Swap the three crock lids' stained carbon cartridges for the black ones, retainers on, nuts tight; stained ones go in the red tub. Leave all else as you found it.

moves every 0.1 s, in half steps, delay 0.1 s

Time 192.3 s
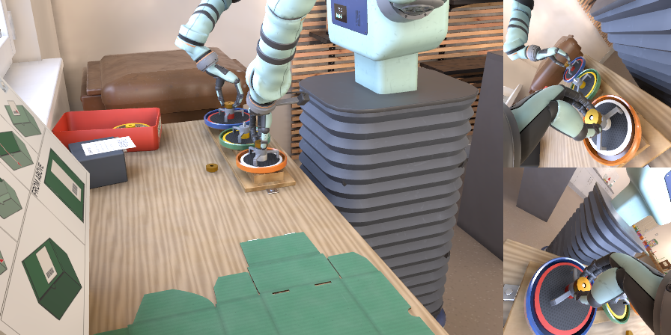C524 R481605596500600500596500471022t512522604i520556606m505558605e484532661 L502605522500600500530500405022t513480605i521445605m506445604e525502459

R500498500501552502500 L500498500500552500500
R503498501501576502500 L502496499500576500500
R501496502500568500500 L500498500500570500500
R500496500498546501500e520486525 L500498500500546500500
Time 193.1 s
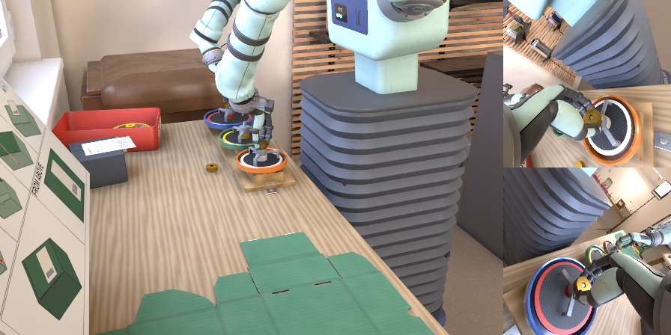C524 R481605596500600500550500413022t513522605i520557606m505557605e493528674 L502605522500600500457500410022t514479604i522444605m506445605e517503469

R502498499500536500500 L500498500501538502500
R502498499501544502500 L500498500500544500500
R500498500501548502500 L500498500500548500500
R500498500500548500500 L500498500500548500500
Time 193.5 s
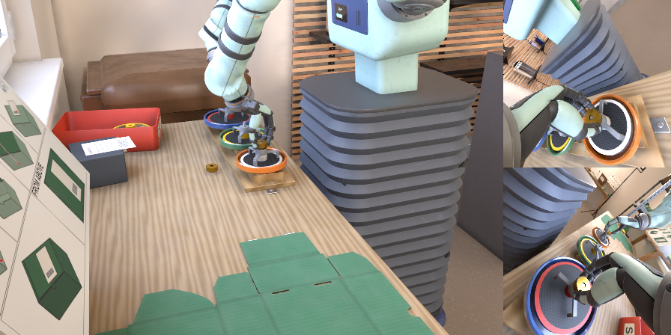C524 R481605596500600500523500403022t513522605i520557606m505557605e496525677 L502605522500600500432501426022t514479604i521444606m505445605e514504474

R500498500500548500500 L500498500498548501500
R502498499500548500500 L500498500499548503500
R502498499500538500500 L500498500501538502500
R500496500500524500500 L500498500500524500500t499479493i497514496
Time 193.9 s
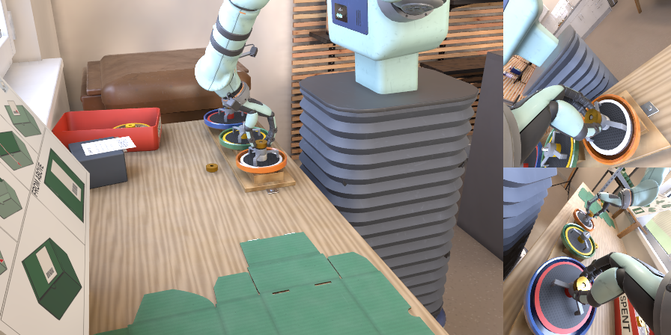C524 R481605596500600500486500401022t513522605i520556606m505557605e500524680 L502605522500600500410500456022t514479604i521444606m505445605e511504482

R499496498501518502500 L499498498500518500500
R501498497501518502500 L501498497501516502500
R502498499500516500500 L502498499501516502500
R500498500500516500500 L500498500500516500500
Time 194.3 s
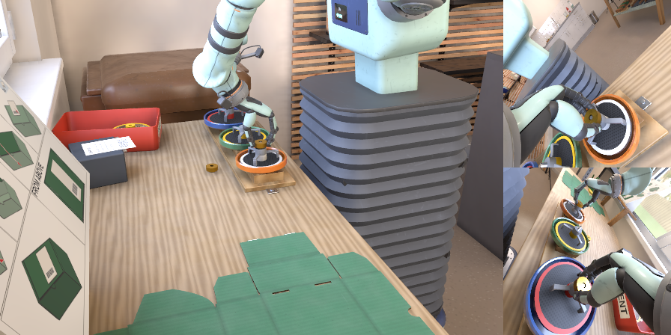C524 R481605596500600500470500405022t512522605i520556606m506557605e502527681 L502605522500600500404500471022t513478604i520444606m505445605e509504485

R500498500500516500500 L500498500500516500500
R500496500500516500500 L500498500501518502500t498479493
R500496500500518500500 L500498500501516502500
R500498500501518502500 L500498500500516500500
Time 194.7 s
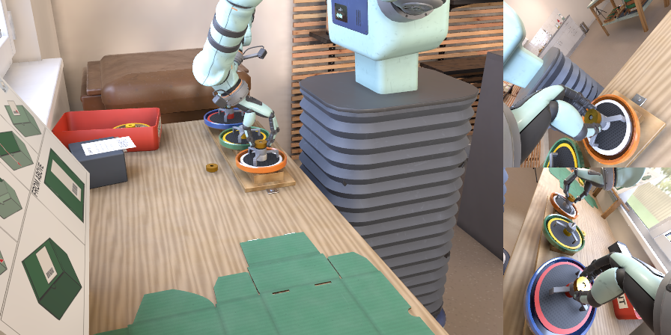C524 R481605596501600500459500409022t512522605i520556606m505558605e503529682 L502605522500600500401500484022t513478604i520443606m505445605e509504488

R502498499501516502500 L500498500500516500500
R502496499500516500500 L500498500501516502500
R500496500502512499500 L500498500501512502500
hold
